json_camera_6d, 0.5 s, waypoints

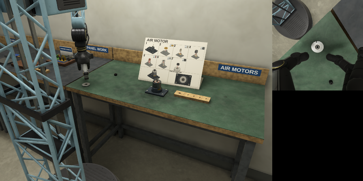R -335 -94 1396, 3 88 47, -30 -44 84, 51, tips 0 -38 161, 30 125 157, 0 36 163, -30 125 157. Camera 625, -2 -88 -47
{"arm": {"position": [-0.335, -0.094, 1.396], "rotation": [-0.954, 0.163, -0.253, -0.300, -0.444, 0.844], "gripper": 0.051, "thumb": [0.000, -0.038, 0.161], "index": [0.030, 0.125, 0.157], "middle": [0.000, 0.036, 0.163], "ring": [-0.030, 0.125, 0.157]}}

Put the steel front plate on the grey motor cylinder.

{"arm": {"position": [-0.346, -0.080, 1.407], "rotation": [-0.953, 0.165, -0.255, -0.302, -0.459, 0.835], "gripper": 0.051, "thumb": [0.000, -0.039, 0.162], "index": [0.030, 0.124, 0.157], "middle": [0.000, 0.037, 0.163], "ring": [-0.030, 0.125, 0.157]}}
